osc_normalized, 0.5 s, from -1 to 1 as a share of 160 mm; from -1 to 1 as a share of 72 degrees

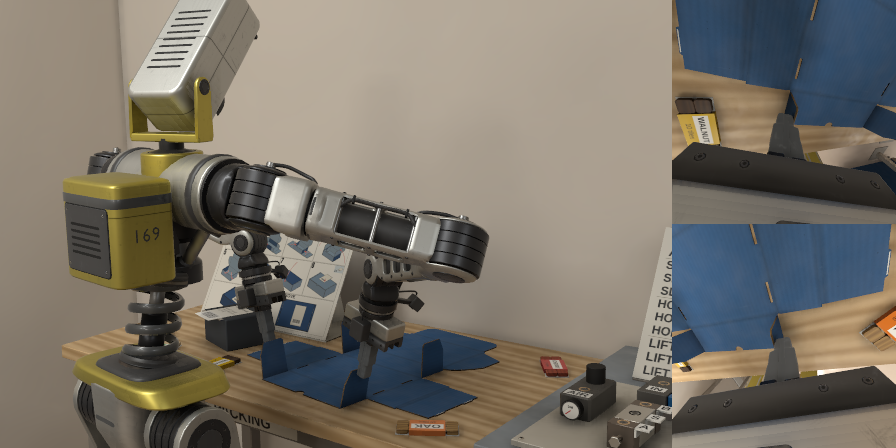R 338 -144 71, 0 27 -96, -1 -96 -27, 0. L 341 137 71, 0 -27 -96, -1 -96 27, 0. Base. Camera -778 -1269 617, 67 72 -17, 73 -69 -2

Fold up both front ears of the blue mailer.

[0.005, 0.327, -0.140, 0.079, 0.001, 0.002, 1.00, -0.004, -0.322, -0.140, -0.072, 0.004, 0.001, 0.99, 0.000, 0.000, 0.000]
